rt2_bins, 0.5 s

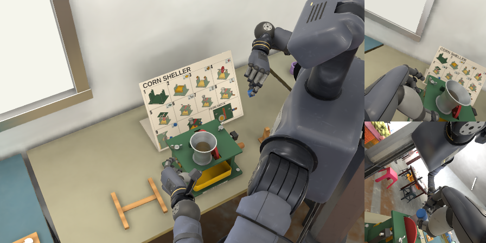R 258 -270 1106, 13 62 -77, -44 74 51, 9, tips 16 30 124, 15 64 125, 6 45 63, -10 43 56, -22 42 51. L 349 69 1042, -8 -86 -50, -100 9 -1, 54, tips 14 0 125, 15 -94 126, 6 -44 74, -10 -41 66, -21 -39 60. Base. Camera 65 708 2071, 27 -59 -76, -90 -43 1

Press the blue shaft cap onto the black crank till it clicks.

0 123 147 36 148 98 165 255 129 133 126 129 122 125 128 128 128 128 128 128 128 128 128 128 128 128 128 128 128 112 128 128 128 128 128 128 128 128 128 128 128 128 128 128 128 128 128 128
